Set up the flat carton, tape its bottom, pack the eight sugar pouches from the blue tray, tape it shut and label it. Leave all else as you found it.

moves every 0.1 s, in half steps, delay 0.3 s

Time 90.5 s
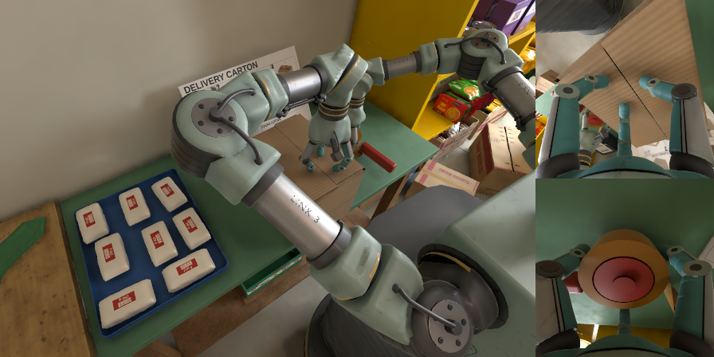C552 R567676428500600500479500598100t500440648i549528647m450528647e632594413 L536633363500600500415500447050t500532647i529483647m471483646e486567315

hold
hold
hold
R501498496t500510500i484492499m516491499 Li501501500
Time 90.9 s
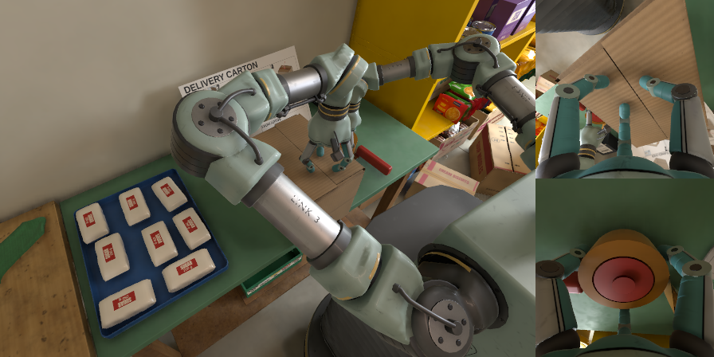C552 R565680428500600500477500597100t500440648i549528647m450528647e630597413 L536633363500600500415500447050t500533647i529483647m471483647e486567315

Rt500501500i500500501m500500501
Rt500499500i501501500m499501500
Rt500497500i502501500m498501500
Rt500496500i503501500m498501500
Rt500493500i507504500m494504500 Lm500500501
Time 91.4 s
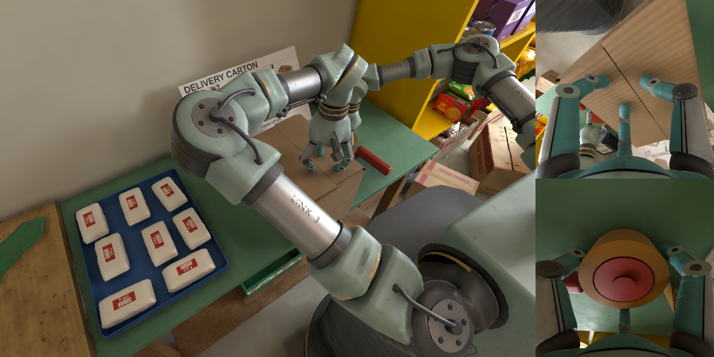C552 R565680428500600500478500597104t500439647i550529648m448529647e630597413 L536633363500600500415500447050t500533646i529483647m471484646e486567315

Rt500492499i509506499m492505499
Rt500495499
Lt500500501
hold
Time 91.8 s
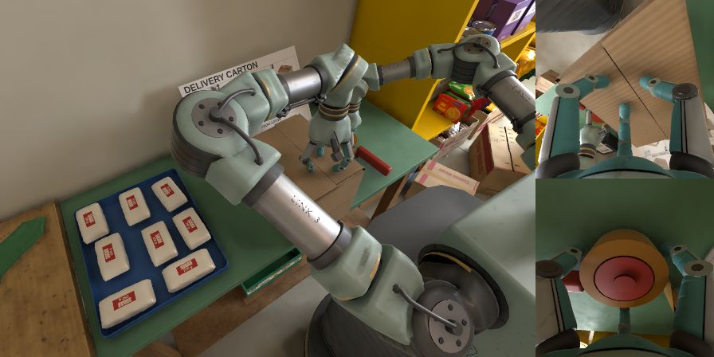C552 R565680428500600500478500597115t500432648i556532648m444532647e630597413 L536633363500600500415500447050t500533646i529483647m471484647e486567315

Lm500499500
Lm500500499
hold
Lt500501500i500501501
hold
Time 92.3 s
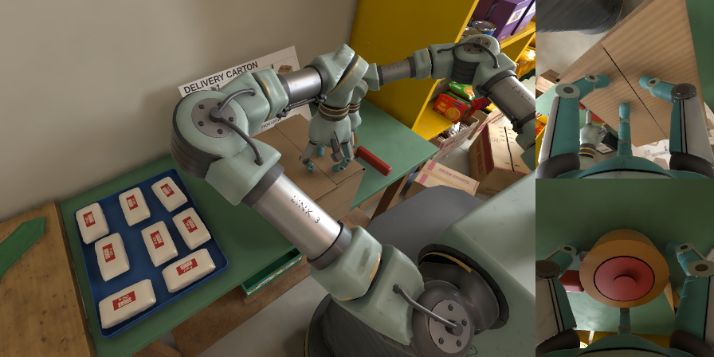C552 R565680428500600500478500597125t500429647i561535647m439535646e630597413 L536633363500600500415500447050t500533647i529484646m471483647e486567315

Lm500500501
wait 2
R501460498
R501422498 L499506497
R503392497502502501500
R510392491500508500500
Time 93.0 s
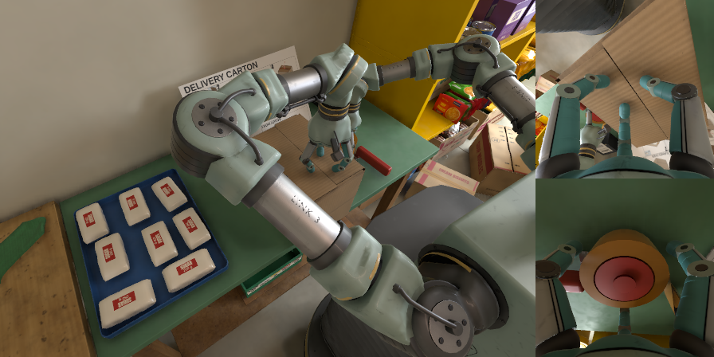C552 R565680428500600500478500597125t500429647i561535647m439535646e630597413 L536633363500600500415500447050t500533647i529484647m471483647e486567315

R523416478500530500500
R535444468500552500500
R545470457500572500500 Li500500499
R551484452500580500500 Li500500499
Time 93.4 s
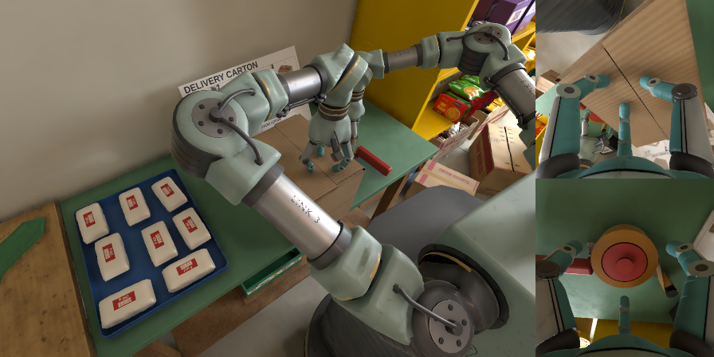C552 R565667427500600501478499598125t500429647i561535647m439535646e632589412 L536633363500600500415500447050t500533647i529484647m471483647e486567315

R555490447498584499500
R555490447498584499500
R557490448500584500500 Li500499501
R554492449500582500500e554492498
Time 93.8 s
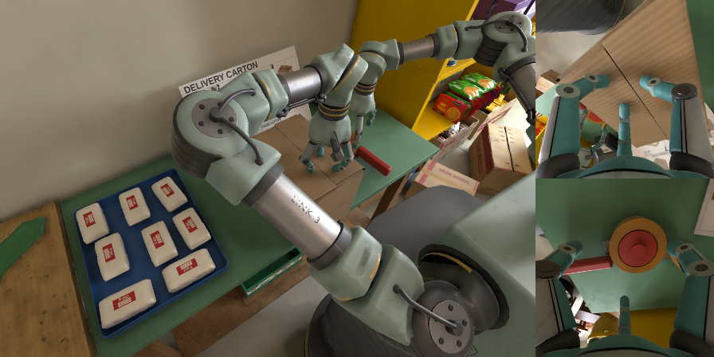C552 R571660422500600501510499600125t500429647i561535647m439535646e639584412 L536633363500600500415500447050t500533647i529484646m472483647e486568315

R551494452500578500500
R545494457500570500500
R536494466498554499500
R524494475498538499500
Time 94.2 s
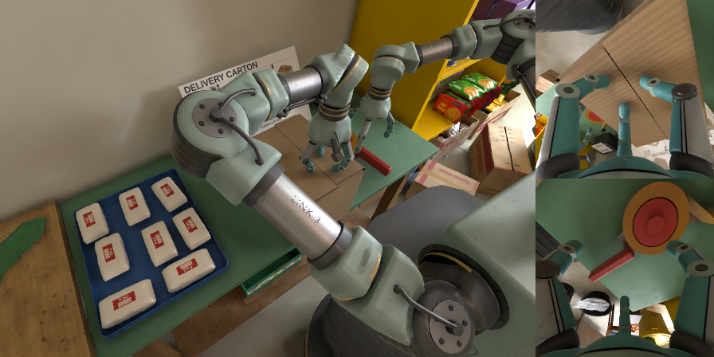C552 R580659414500600501552499586125t500429647i561535647m439535646e648583412 L536633363500600500415500447050t500533647i529484646m472484647e486567315

R514496486
R506496494500510500500
hold
R501498498 Lm499500500
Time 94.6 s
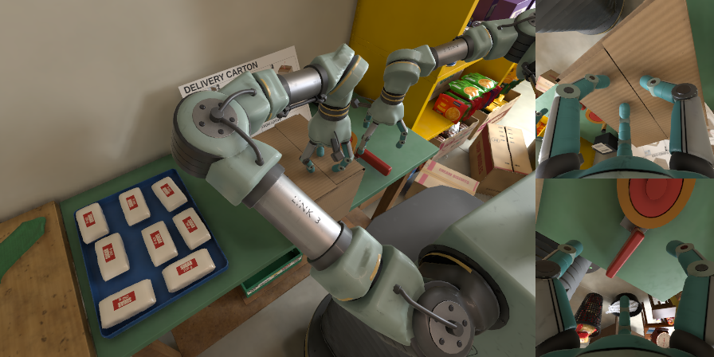C552 R586659409500600501577500564125t500429647i561535647m439535646e654582411 L536633363500600500415500447050t500533647i528484646m472484647e486568315

hold
hold
R501516498t500505500i496498500m504498500
R500532500t500513500i490494500m511494500
R500548500t500512500i490494500m511494500
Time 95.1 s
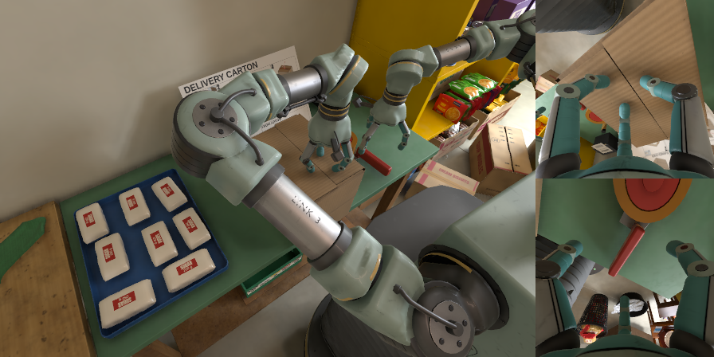C552 R587659408500600501579500561125t500429647i561535647m439535646e655582411 L536633363500600500415500447050t500533647i528484646m471484646e486568315

R500552500t500508500i490494500m511494500
R500554500t500504500i496497500m505497500
R501554498t500504500i496497500m504497500 Lt500499500
R501556498t500505500i497498500
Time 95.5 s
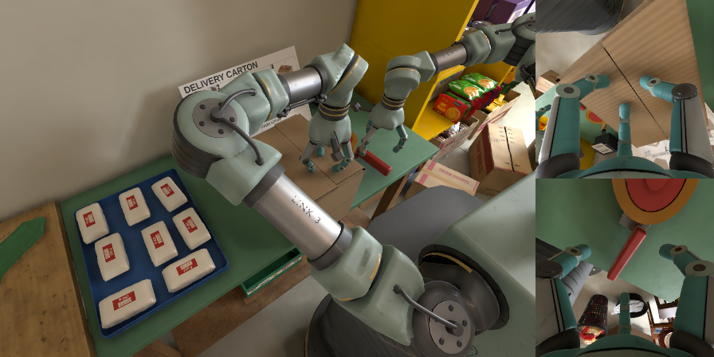C552 R587663408500600500579500561102t500441647i551530647m449529646e655585412 L536633363500600500415500447050t500533647i528484646m471484646e486568315

R501554498t500501501i490495500m510494500
R501554498t500499500i498499500m501500500 Li501499501
R501552498t500503500i495497500m505498500
R499546497t500503499i503502500m497502500
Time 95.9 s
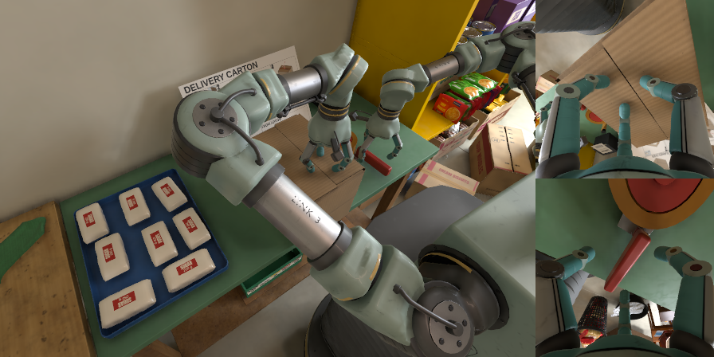C552 R587672409500600500579500561090t500446647i546526647m454526646e654590413 L536633363500600500415500447050t500533647i528484646m471483646e486568315

R499538497m497502500
R499524497i503502500
R501512498
Lm500500501
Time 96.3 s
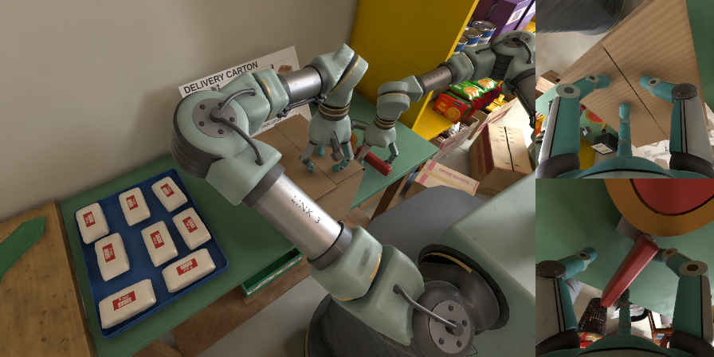C552 R587681408500600500579500561084t500448646i543525647m458525647e652595414 L536633363500600500415500447050t500533647i528484647m471483646e486568315

hold
hold
Rt500510500i497498500m496502500
Rt500513502 Li501498500
Rt500511503
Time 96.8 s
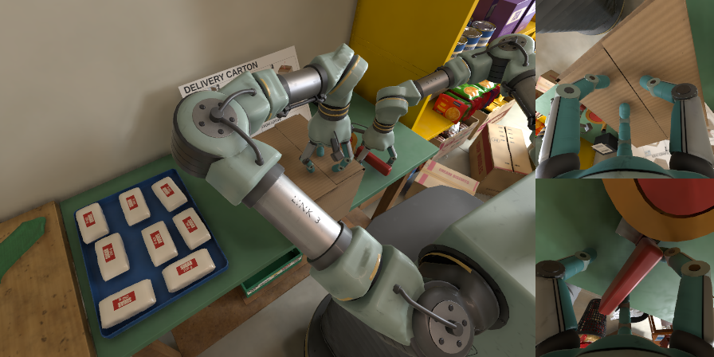C552 R587683408500600500579500561088t500448646i545526647m455526646e652597415 L536633363500600500415500447050t500533647i528484647m472483647e486568315

Rt500520497
Rt500526491 Lt500500499m499500500
Rt500525490 Lt500500499
Rt500522488 Lt500500501
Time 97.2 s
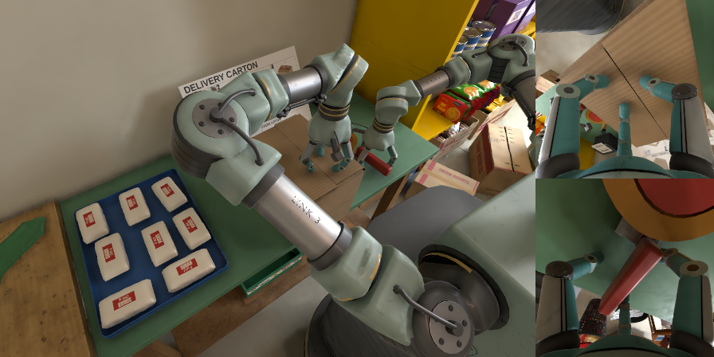C552 R587683408500600500579500561080t500460648i542525647m452528647e652597415 L536633363500600500415500447050t500533647i529483647m472483647e486568315

Rt500518490 Lt500500501i501500501
Rt500517489
Rt500516489i500497500
Rt500516488i500494500m500495501
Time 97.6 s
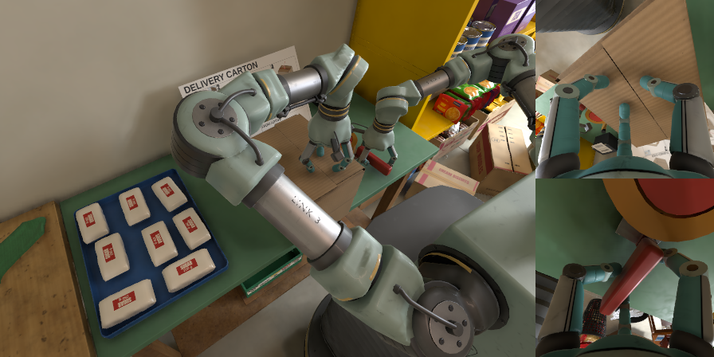C552 R587683408500600500579500561061t500490638i542525647m452528646e652597415 L536633363500600500415500447051t500533646i529483646m472483646e486568315

Rt500516488i500489500m500490501
Rt500516487i499486499m501486500
Ri496485499m503485500
Rt500511497i492484499m508482499
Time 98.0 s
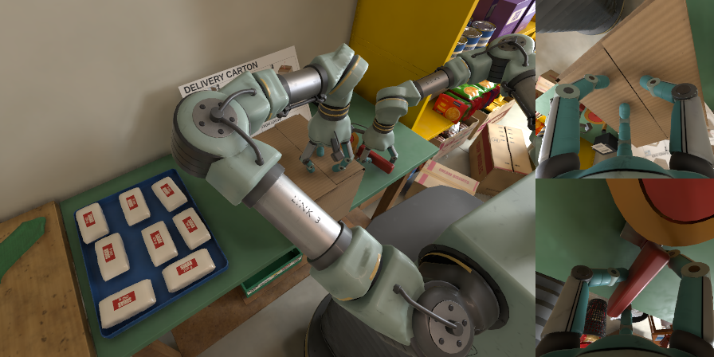C552 R587683408500600501579500561059t500498634i543529646m451533646e652598415 L536633363500600500415500447050t500533647i529483647m471483646e486568315

Rt500510498i492482498m509482499
Rt500511496
Rt500512493i493483498m508483499 Li501500501
hold
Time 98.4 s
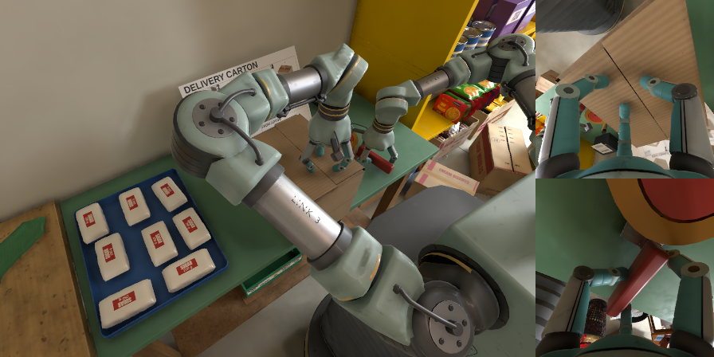C552 R587683408500600501579499561058t500498638i542528647m452532647e652597415 L536633363500600500415500447050t500533647i529483647m471483646e486568315

Ri494483498m507483499
Rt500513492 Lm499500501
Li501501501
hold
Li501501500
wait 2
R498474499483502500500
R496448501468502501500
R493424502456504503500
R491418501451504506500
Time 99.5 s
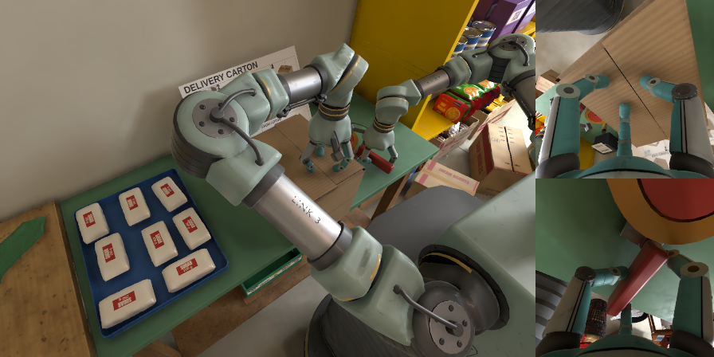C552 R587683408500600500579500561057t500498639i542528647m452532647e652597415 L536633363500600500415500447050t500533647i529483647m472484647e486568315

R489418502452506510500
R486420503450508514500
R485426505452510517500
R483430507453512517500 Lt500499500
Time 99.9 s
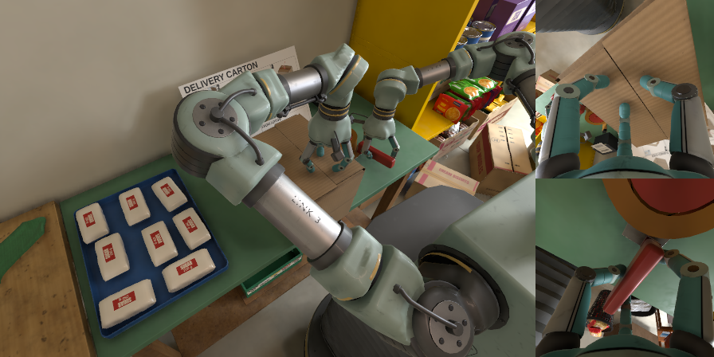C552 R586675408499598482580511559059t500495641i542528647m452530647e654596414 L536633363500600500415500447050t500533647i529483647m472484647e486567315

R485436507453514519500 Lm498500500
R482438508455514520500
R482440508455516520500
R480442510457518521500
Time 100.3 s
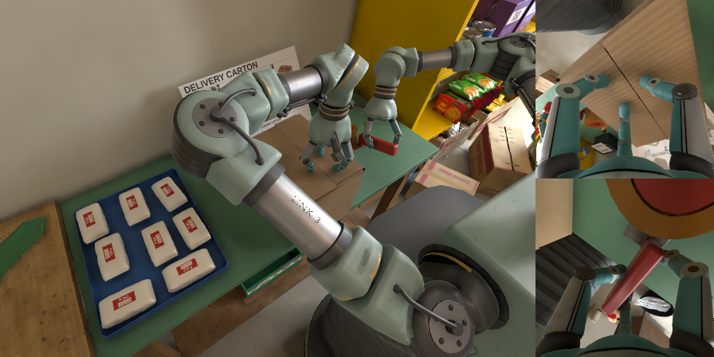C552 R584662409490589455581534547058t500495641i542528647m452529646e656597414 L536633363500600500415500447050t500533647i529483647m472484647e486567315

R480444510458520521500
R480446510460520522500
R482450508464520519500
R485456507469518516500
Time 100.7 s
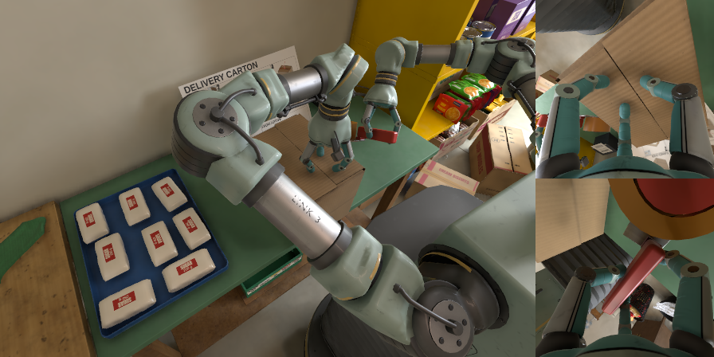C552 R581654409479575438581549532058t500495641i542529647m452528646e656600415 L536633363500600500415500447050t500533647i529483646m471484646e486568315

R488466504476514513500
R490474503483510511500 Lm498499501
hold
R496490499
